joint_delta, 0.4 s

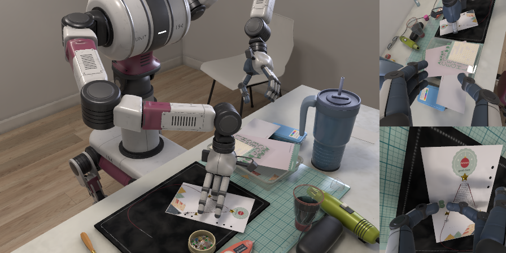R joints 86 28 93 79 68 87 -63, 642 -181 16, 7 -15 -99, 42 -89 16, 13, tips 0 -16 129, 23 100 132, 0 14 131, -23 100 132. L joints 151 33 22 131 0 13 -2, 541 114 184, 47 -53 -70, -88 -31 -36, 60, tips 0 40 145, 23 -38 146, 0 -38 146, -23 -38 146. Torso joints 153. Camera 1173 -797 738, -62 59 -52, 70 71 -2

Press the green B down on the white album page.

R497511514493497505479501t500499500i500502498m500500500r500502498 L499501500499500500500499t500500500i500499500m500499500r500499500
